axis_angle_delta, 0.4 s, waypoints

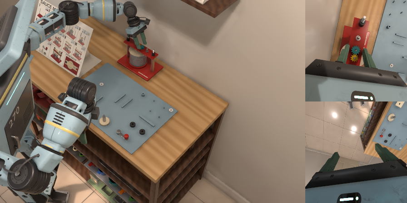R 418 -111 397, 0 1 -100, 0 100 1, 110. L 495 637 164, 36 -22 -91, -51 -86 0, 40. Base. Camera 707 -810 1450, -6 63 -77, 99 15 5

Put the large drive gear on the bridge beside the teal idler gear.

right position: 0.0 0.0 0.0
left position: -1.5 -5.5 4.3; rotation: 0.00 -0.01 -1.00 11.1; gripper: 3.2
base: 0.0 0.0 0.0
